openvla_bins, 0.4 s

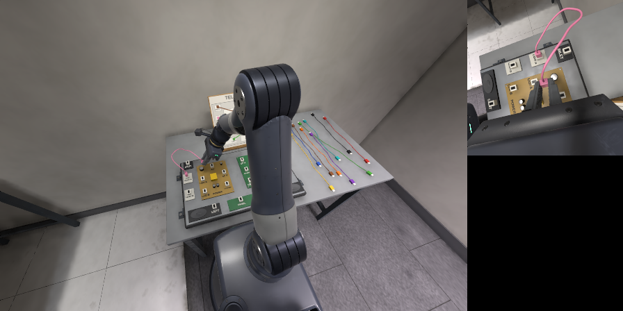R -137 26 730, -50 64 57, -25 -75 62, 15. Base. Head -15 51. Camera 722, 0 -63 -78

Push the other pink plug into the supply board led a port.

125 165 126 118 96 151 0 128 128 128 128 128
